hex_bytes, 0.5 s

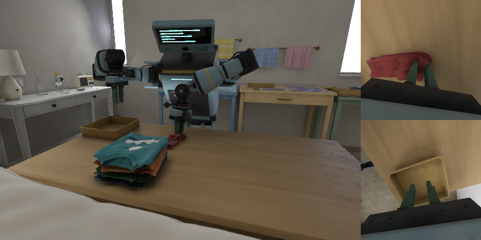R -306 180 1001, -1 100 0, -39 0 -92, 28. L -9 335 939, -11 99 -11, 67 15 73, 17. Base. Camera 354, 0 27 96, 100 0 0

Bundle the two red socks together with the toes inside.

800800800800800800BE380B7BE8097F97FB802F29800800800
